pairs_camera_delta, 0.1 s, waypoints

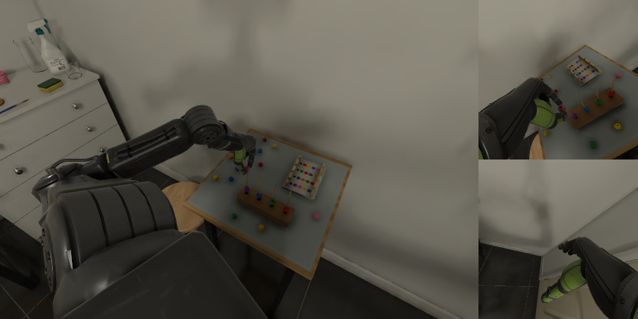R 513 177 164, 0 70 72, 78 -45 44, 96, tips 15 -12 123, 21 106 124, 4 106 125, -13 107 122, -28 104 102. L 21 20 654, 13 76 64, -59 58 -57, 6, tips 16 -31 125, 16 -60 125, 7 -44 67, -10 -41 60, -22 -40 54. Base. Head 51 46. Camera 635, 0 -70 -72

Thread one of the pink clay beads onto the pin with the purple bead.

R: position x=+0 y=+0 z=+0 | L: position x=+0 y=+9 z=+9 rotation rx=+0.1 ry=+0.5 rz=+0.8 grip=-6 thumb thumb_x=+0 thumb_y=-4 thumb_z=-1 index index_x=+0 index_y=+4 index_z=-1 middle middle_x=+0 middle_y=+0 middle_z=+0 ring ring_x=+0 ring_y=+0 ring_z=+0 little little_x=+0 little_y=+0 little_z=+0 | base forward=+0 left=+0 turn_left=+0.0 | head pan=-1.0 tilt=+0.0
